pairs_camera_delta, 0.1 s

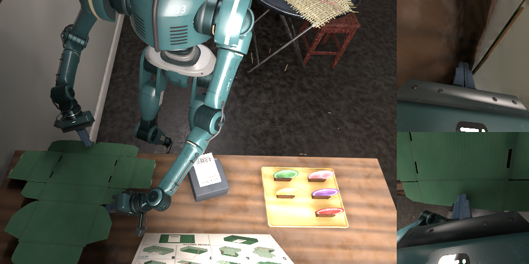R -432 43 1032, 22 85 48, -97 24 3, 0. L -314 260 879, -92 24 30, -38 -44 -81, 0. Base. Camera 939, 5 -51 -86

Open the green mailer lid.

R: position x=+1 y=-4 z=-9 rotation rx=-2.0 ry=+0.1 rz=+0.1 | L: position x=-5 y=+0 z=+1 rotation rx=+0.0 ry=+0.1 rz=-0.2 grip=+5 | base forward=+0 left=+0 turn_left=+0.0
